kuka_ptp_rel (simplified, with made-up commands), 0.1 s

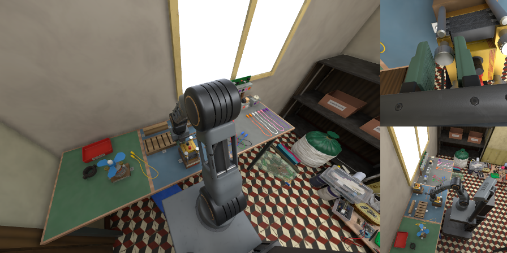R joints -1 18 124 1 37 4, 426 10 152, 0 1 -100, -5 -100 -1, 26. Torso joints 517. Base. Camera 12 134 763, 61 -27 -75, -41 -91 0

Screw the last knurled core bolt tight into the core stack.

PTP_REL {A1 -0.10, A2 0.01, A3 -0.03, A4 -0.71, A5 0.18, A6 -11.66}
